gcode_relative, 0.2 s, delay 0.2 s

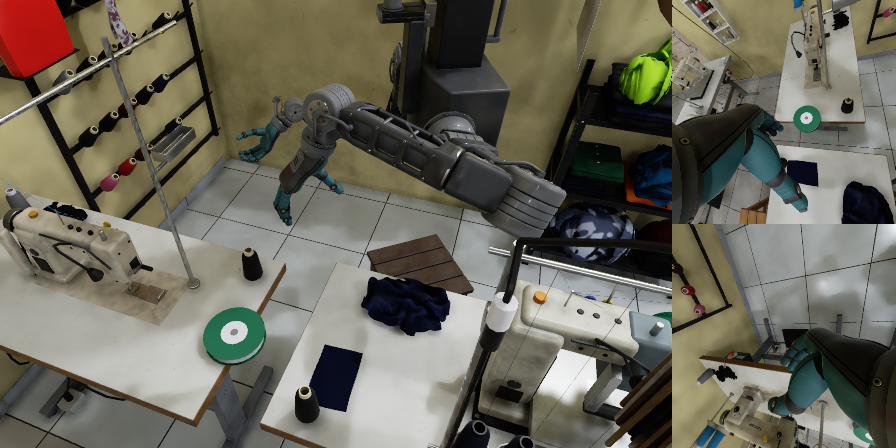R 598 -289 222, 94 33 0, 3 -9 -100, 54, tips 15 12 124, 21 81 125, 4 81 125, -12 82 122. L 370 350 503, -31 -7 -95, -93 -17 31, 96, tips 15 12 123, 21 -106 124, 4 -106 125, -12 -107 121. Base. Camera 373 1068 1125, -5 -72 -69, -100 9 -2

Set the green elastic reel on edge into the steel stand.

T1 G91 G1 X0.0 Y0.0 Z0.0 A0.0 B0.0 C0.0 S53.6
M100 (base) -32.0 19.7 6.9
